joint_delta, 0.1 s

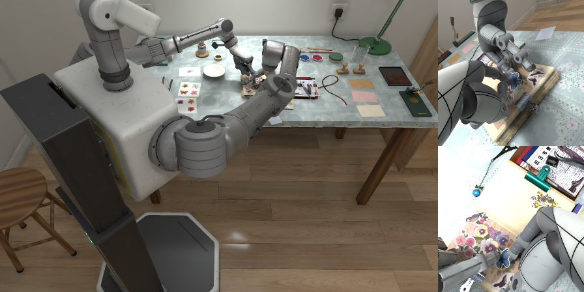R joints 76 5 -54 26 -111 71 -104, 734 129 785, -31 58 -75, 65 -45 -61, 34, tips 10 0 134, 19 53 135, 7 47 73, -11 44 65. L joints 51 37 -32 68 87 -75 -45, 737 216 787, -8 -10 -99, -34 94 -7, 0, tips 27 -85 101, 31 -118 131, 6 -44 70, -10 -41 64. Torso joints 647. Camera -190 -584 1666, 46 48 -75, 71 -70 0

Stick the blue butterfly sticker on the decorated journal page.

R501499500498500500499501t500501500i500502501m500500500r500500500 L501499497499496501502500t500501501i499498499m501500499r500500500
